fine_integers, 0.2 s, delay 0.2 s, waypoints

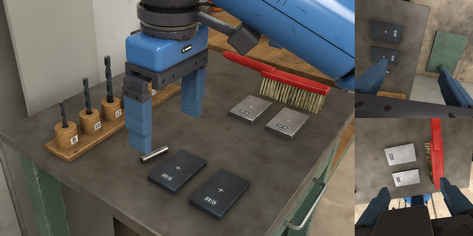R 502 -65 1045, 0 0 -100, 0 -100 0, 94. L 486 352 1044, 0 0 -100, 0 100 0, 94. Camera 240 667 1308, 50 -68 -54, -80 -61 3
50160,-6549,104461,31413,7,6,9400,48605,35162,104442,-1,-31409,-16,9400

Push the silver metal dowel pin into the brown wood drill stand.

50162,-6530,104490,31418,11,13,9400,48909,35023,104508,-686,-31400,-15,5400
